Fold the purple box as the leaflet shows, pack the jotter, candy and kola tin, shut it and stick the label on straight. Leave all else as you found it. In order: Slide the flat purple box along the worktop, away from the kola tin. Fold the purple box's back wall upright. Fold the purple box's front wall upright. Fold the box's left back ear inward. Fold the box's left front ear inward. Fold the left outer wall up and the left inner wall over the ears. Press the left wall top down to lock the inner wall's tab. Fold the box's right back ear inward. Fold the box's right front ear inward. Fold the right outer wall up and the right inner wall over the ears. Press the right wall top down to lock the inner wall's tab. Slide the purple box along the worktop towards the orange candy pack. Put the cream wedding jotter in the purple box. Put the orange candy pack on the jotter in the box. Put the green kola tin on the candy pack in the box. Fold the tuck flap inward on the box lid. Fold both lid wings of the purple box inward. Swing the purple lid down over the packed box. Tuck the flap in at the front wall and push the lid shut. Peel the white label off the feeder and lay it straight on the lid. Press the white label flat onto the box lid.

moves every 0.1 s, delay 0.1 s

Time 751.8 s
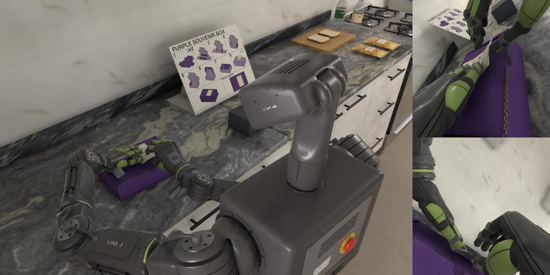C534 R456683492446551567464414537011t515535624i521561625m504561625r488561621l473564610e566700460 L433703488510597523460525412031t554396575i526356596m504344599r482354596l460377585e433659385

R503499499497500497500t500497501 Lt501500499m501506507r500504504
R503499498497500497500 Lm501507508r500504505
R503499498497500498500t500499500 Li500504505r500503504
R502499498498500498500 Lt501500500m501508509r500504505
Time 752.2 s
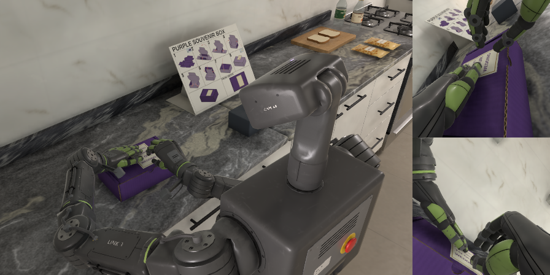C534 R457683492448557564461418541014t515533625i521561625m504561625r488561621l473564610e565700460 L433703489509597523460525412031t555396574i526356596m504344599r482355596l460377585e433659385

Lm501509509
Lm501509510
Lm501509510
hold
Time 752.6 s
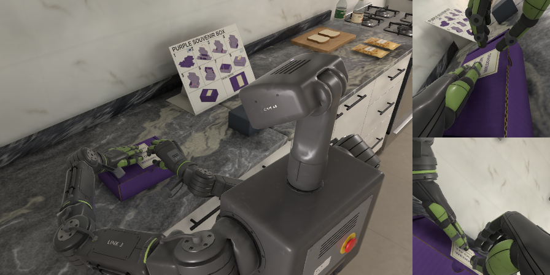C534 R458683491449559563459419543014t515532625i521561625m504561625r488561621l473564610e565700460 L433703489509597523461525412030t556396574i527357597m504345600r483355597l460377585e433659385

R504497500t500489500i500512500m500512500r500512500l501509500 L501508498494501502500m501510510
R510493499t500477500i500518500m500519500r500519501l500520500 L501505499494503502500
R516490501t500467500i500529501m500531500r500528501l498529497 L501503500494504501500i499503503m501510510
R521489504t501468499i500532499m500534499r500534500l499527495 L502501500495505501500m501509510
R526489509r500523500l501517495 L505501497495505502500m501509509
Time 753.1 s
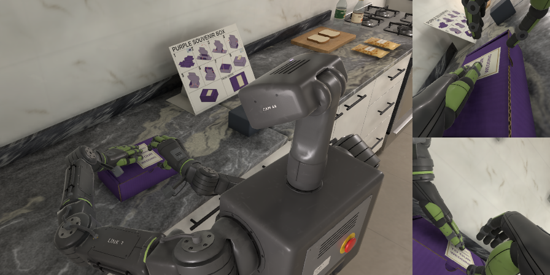C534 R461681491449559563459419543054t515511625i521580626m504581626r488580623l472583610e568700461 L433702489510597522458524413029t556396574i526358599m504347602r482357599l460377585e434658386

R530490514t500488498m500513500r500515498l501509496 L510502490i500501501r500501501e496495497
R532490517i500505499m500504500r500505499l500506497 L514504484i501500500m504507507e492497488
R533489518i500503499 L515504482496502501500i501499499m505507507r501500500
R532489517 L514504482497503501500i501499498r501499499
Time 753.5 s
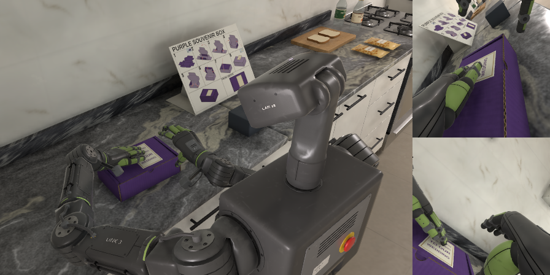C534 R473677496449559563459419543096t515489623i521604625m504606625r488606622l472601604e579698466 L435701487510597520455523414028t556396574i526359599m501348603r481357600l460377585e432657384

R530490517i500501500 L514504482i500498498m505506507
R528489516 L513504482497502501500m505506507r501499499
R526488515 L513504483497502501500m505506507r500499499
R525488514e524489508 L514503486497503501500m505507507r500499499
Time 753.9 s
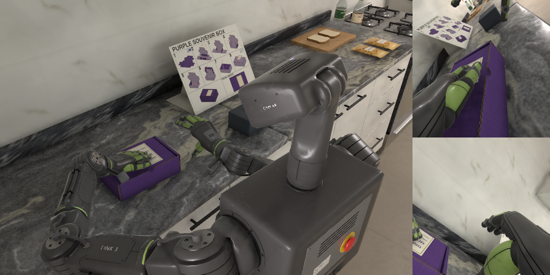C534 R486673504449559563459419542096t515488623i521606624m504606625r488607622l472604602e592693471 L441702480510598520453522414029t556396574i527357597m504347603r482356599l460377585e429658377

R525488514e524488506 L514503491m504508508
R520491510 L514503498498503501500m504509508
R510495505 L514503505498504501500m504506506
L508504512497504501500
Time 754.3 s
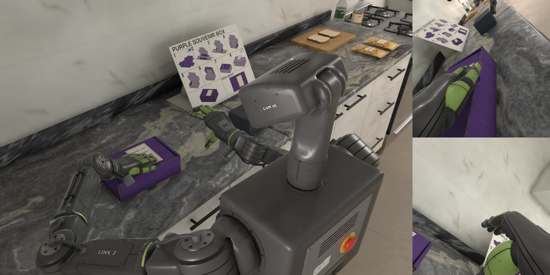C534 R496668509449558563460419542096t515488623i521606624m504606625r488607622l472604602e602688474 L445701477510598519451522415029t556396574i526357597m505348604r482355598l460377585e429658374

L496504517497503501500m503504504
L487503519497503501500
L483503519m500505504
L481502519498501501500m495505505
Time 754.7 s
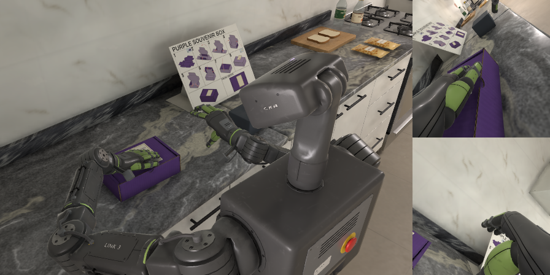C534 R496668510449559563460419542096t515488623i521606624m504606625r488607622l472604602e603688474 L445702484512598519447522418029t556396574i526357597m512347602r482355598l460377585e432658382

L481502519m493505506
L482502514498500501500m491506507
L482502507m492506507
L482502498m494506507
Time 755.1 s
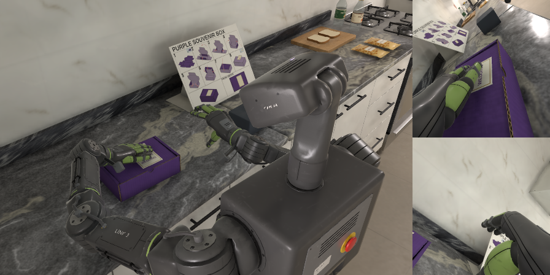C534 R496668510449559563460419543096t515488623i521606624m504606625r488607622l472604602e603688474 L438702492512598518446522419030t556396574i526357597m509346601r483355597l460377585e438656394

L481502489498498502500m494506507
L480502483498497501500m494507507
L481502480498497501500m495507508
L488502480m496508508e488499483
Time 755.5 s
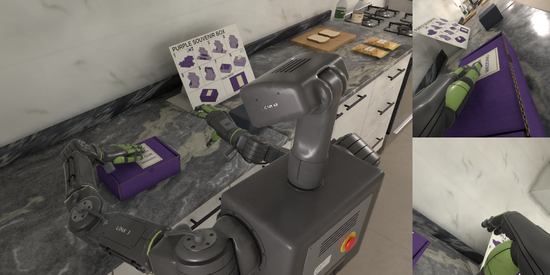C534 R496668510449559563460419543096t515488623i521606624m504606625r488607622l472604602e603688474 L431702490512598519446522418030t556396574i526356597m504346601r482355597l460377585e438655394

L500503480m498508508
L509503480m500507508
L514503480498501500500m501507508
L515503480m501508508
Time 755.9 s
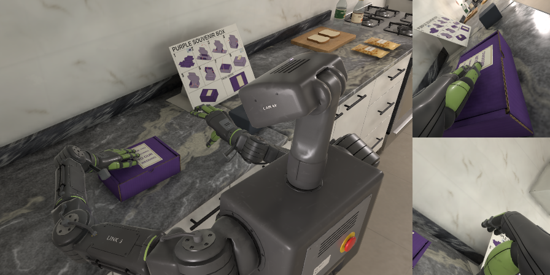C534 R496668510449559563460419543096t515488623i521606624m504606625r488607622l472604602e603688474 L430702483511598519448522417030t556396574i526357597m498346601r482355597l460377585e432656384

L515503480498502501500m503507507
L514503480m504507507
L514503480497502500500m506507507
L512503484497502500500m506506507
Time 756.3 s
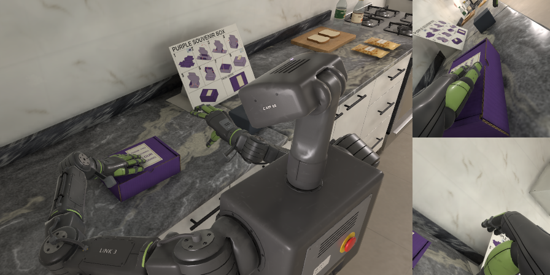C534 R496668510449559563460419542096t515488623i521606624m504606625r488607622l472604602e603688474 L435702476511598519447522418029t556396574i526357597m497347602r482355598l460377585e429658375

Lm507507507
Lm507507508
Lm508507507
Lm508507508
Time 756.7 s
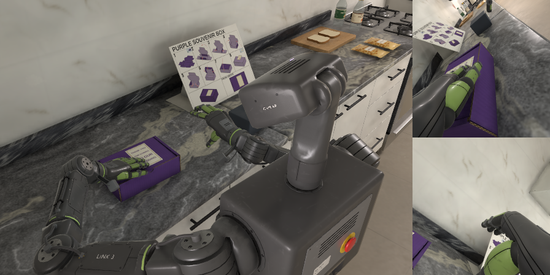C534 R496668510449559563460419542096t515488623i521606624m504606625r488607622l472604602e603688474 L438702472512598518446522418029t556396574i526357597m500347602r482355598l460377585e428659371

L501496496m509507507
L499485493498501501500
L493476490499498501500m505505506e493485493
L487472487499495501500m500499499
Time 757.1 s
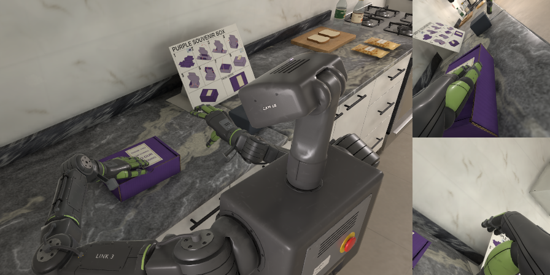C534 R496668510449559563460419543096t515488623i521606624m504606625r488607622l472604602e603688474 L438699471512598517446521418027t556396574i526357597m509352607r482355598l460377585e427658371

L482473481499491500500m496495495
L477474475500486500500m495496495
L473474472500483500500m496496495
L472475471500483500500
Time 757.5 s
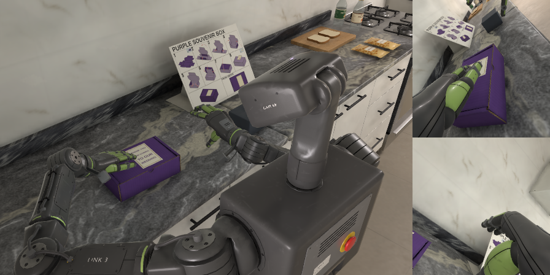C534 R496668510449559563460419543096t515488623i521606624m504606625r488607622l472604602e603688474 L430688464509598518457520412028t556396574i526357597m506349605r482355598l460377585e423651361

L473476471500483500500
L473475472500483500500e497483468
L472475472500482500500
L472476471500482500500
